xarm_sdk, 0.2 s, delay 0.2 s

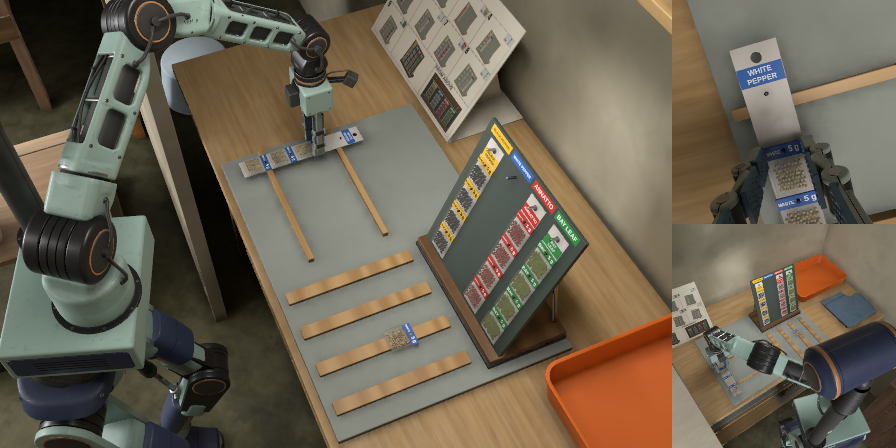R 413 440 50, -1 0 -100, 30 -95 0, 36. Base. Camera 416 -723 1303, 2 60 -80, 100 -7 -3
arm.set_servo_cartesian([413.3, 440.4, 50.3, -179.8, 0.3, 17.6])
arm.set_gripper_position(220)
base.move(0.0, 0.0, 0.0)

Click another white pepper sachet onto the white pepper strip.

arm.set_servo_cartesian([413.0, 440.7, 36.5, -179.8, 0.3, 17.6])
arm.set_gripper_position(191)
base.move(0.1, 0.1, 0.0)
